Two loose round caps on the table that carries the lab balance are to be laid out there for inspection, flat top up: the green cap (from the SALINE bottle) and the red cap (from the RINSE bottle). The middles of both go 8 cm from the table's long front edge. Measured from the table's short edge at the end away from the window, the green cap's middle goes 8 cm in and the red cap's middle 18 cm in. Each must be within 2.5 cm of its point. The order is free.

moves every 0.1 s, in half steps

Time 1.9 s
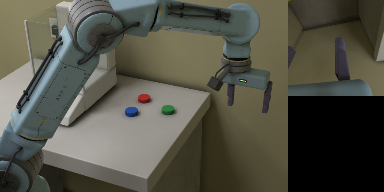C529 R547649499499600500410499543072e471584472

hold
R494506513
R487516532
R478528554
R473536571
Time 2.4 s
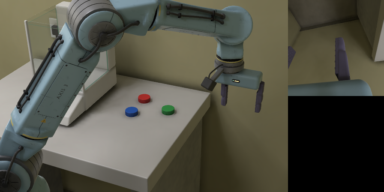C529 R543653507499600500410499544072e471584474

R468540580
R463544587
R462546591
R464546591
R466546589
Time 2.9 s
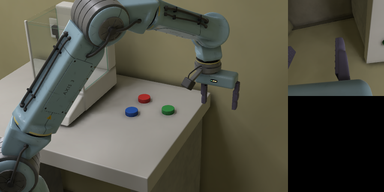C529 R534665531499600500410499544072e472586484

R464546591
R464546591
R464546591
R464546589
R464546589e516528550
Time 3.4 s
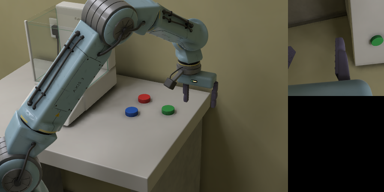C529 R524678556499600500410499544072e476591498

R463544587502500500500
R464544589
R464544589
R466546589
R466546589
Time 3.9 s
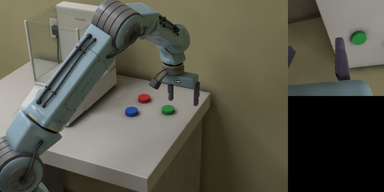C529 R514691581499600500410499544072e479601515

R464546589
R465542585
R470538576
R474532565
R480526550
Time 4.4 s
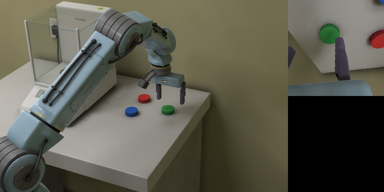C529 R506701601499600500410499543072e477614532

R487516531
hold
hold
hold
R502504502
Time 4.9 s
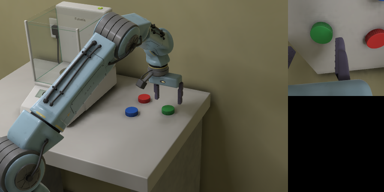C529 R504703604500600500410500544072e476616536

R507520507
R514538510
R511544508
R505540505500500498483
R500528502
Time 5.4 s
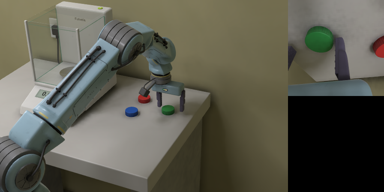C529 R507712606500600500410500543067e478623539

R500520500500500500500
hold
hold
R500500500500500500460
R500500500500500500460
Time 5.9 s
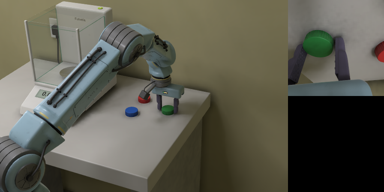C529 R507714606500600500410500543044e479624539

R500500500500500500460
R500500500500500500490
R500500500500500500490
R500500500500500500490
R500496500
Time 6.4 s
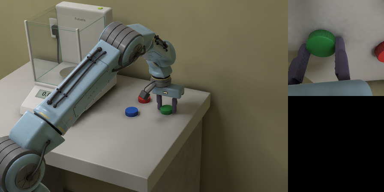C529 R507714606500600500410500543042e479624539

R500484498
R497468496e500482486
R494458489
R493458483
R494472489
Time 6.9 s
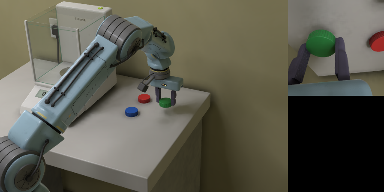C529 R506705603500600500410500543042e478618536

R497492494
R500500500
hold
hold
hold
R490500473
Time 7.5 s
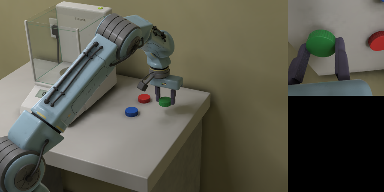C529 R505704603500600500410500543042e477617535

R479502447
R469500424
R466500414
R462500405
R462500403
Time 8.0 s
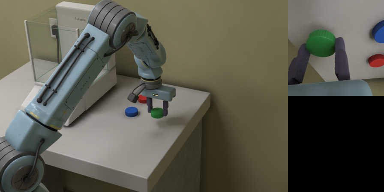C529 R497705582500600500410500544042e475602522

R460500401
R460500401e481454444
R459502399e481456442
R462502405
R463508411
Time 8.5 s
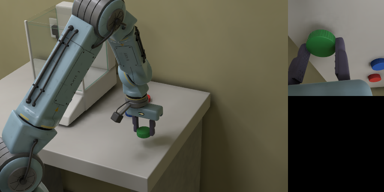C529 R486705555500600500410500544042e468589507

R467516422
R477528445
R487534468
R494534487
R499524496
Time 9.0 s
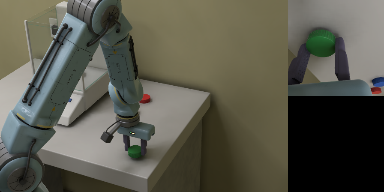C529 R481712542500600500410500544042e467588506

R500516500
R500510500500500500529
hold
hold
R500500500
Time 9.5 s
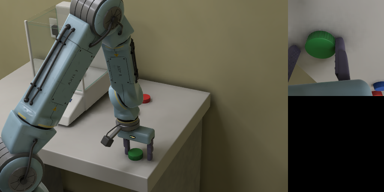C529 R480714542500600500410500544069e468590508

hold
hold
hold
hold
R500484500
R498466502
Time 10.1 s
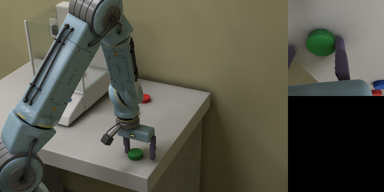C529 R480712542500600500410500544072e468589507

R497448509
R498440523
R500454553
R503474581
R505492594
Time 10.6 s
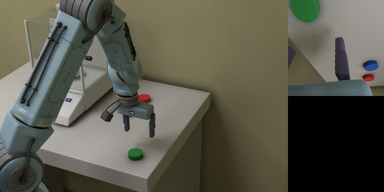C529 R481701556500600500410500543072e463586505

R506498598
R506502598e519538554
R506504600
R508502600
R506502600
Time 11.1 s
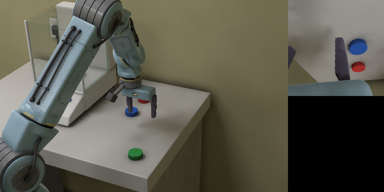C529 R482701583500600500410500543072e467596521

R506502598
R506502598
R506502600
R508502598
R506502588
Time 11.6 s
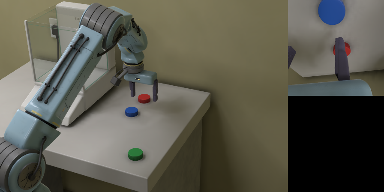C529 R484702610500600500410500543072e467611538

R505502582
R505500568
R504500548
R502500526
hold
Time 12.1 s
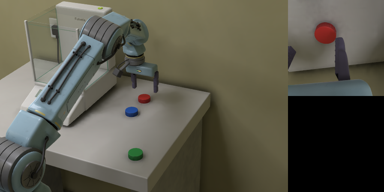C529 R485702623500600500410500543072e465623549

hold
hold
hold
R504520512
R507542521
R505552519
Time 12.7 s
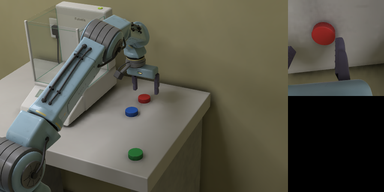C529 R486707626500600500410500543072e465627551

R504542510502500500483e512530510
R501530504
R500520500
R500508500
R502502500
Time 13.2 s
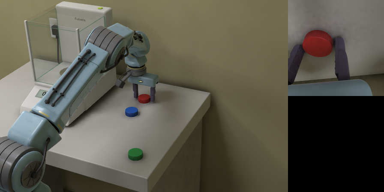C529 R486714627500600501410500543055e467632553

hold
R500500500500500500460
R500500500500500500460
R500500500500500500460
R500500500500500500460
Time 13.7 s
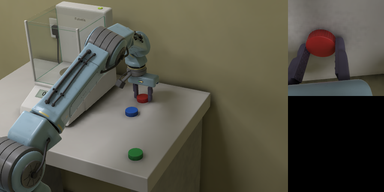C529 R486714627500600501410500543043e467632553

R500500500500500500490
R500500500500500500490
R500496500500500500490
R500484498
R497468496
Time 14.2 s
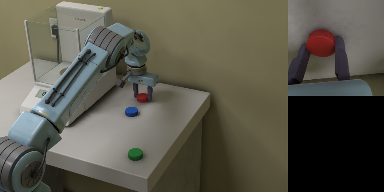C529 R486713627500600501410500543042e467631553

R494458489
R493458483
R496470487
hold
hold
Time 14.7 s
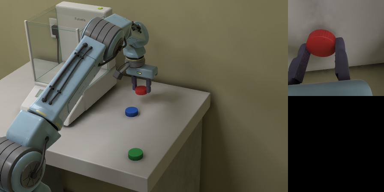C529 R485704624500600501410500543042e466624549

hold
R490500473
R479502447
R472498426
R468500416
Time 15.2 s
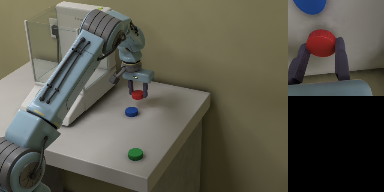C529 R481705614500600501410500543042e466615543

R464500404e497434442
R464500403e495440442
R464502403e489442445
R462500403e483446448
R462500403e480450451
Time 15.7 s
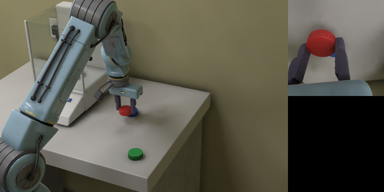C529 R471705588500600501410500544042e463598527

R461500399498500500500e478452449
R464500403
R466502404
R467508410
R471516424
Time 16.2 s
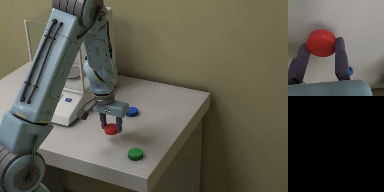C529 R461705561500600501410500544042e456586515

R480528449
R487536468
R494532487
R497524496
R500516500
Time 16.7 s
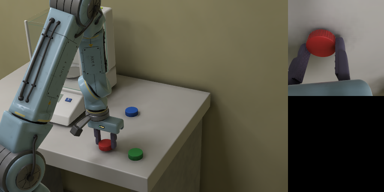C529 R458713553500600500410500544042e455588518

R500510500500500500529
hold
hold
hold
hold
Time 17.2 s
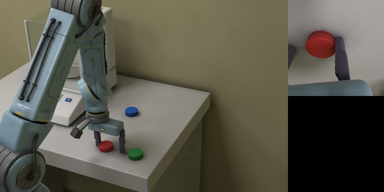C529 R458714553500600500410500544072e455588519

hold
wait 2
R500484502
R498466500
R496446499
R493434495
